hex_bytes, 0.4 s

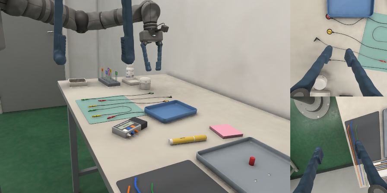R -73 40 326, 0 100 0, 94 0 35, 85. L 46 169 956, 12 97 -19, -88 2 -47, 34. Camera 320, 2 31 95, 100 -5 0

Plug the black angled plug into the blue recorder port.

6557DB87680B7EFB455088166349118F185F47BBA2
